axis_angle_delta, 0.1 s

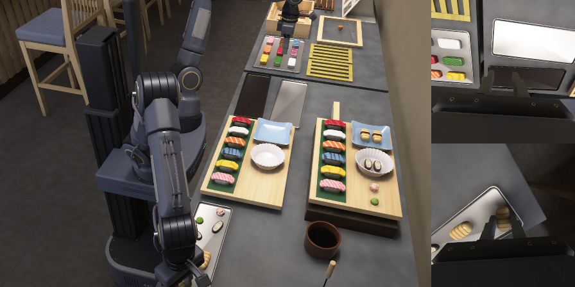R 295 -573 876, 0 0 -100, -52 -86 0, 29. L 412 459 1031, 0 0 -100, -1 -100 0, 37. Base. Camera 477 -1025 1753, -17 74 -65, 97 25 2

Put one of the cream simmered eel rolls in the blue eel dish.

right position: 0.0 0.0 0.0; rotation: -0.44 -0.90 0.04 0.1; gripper: 2.0
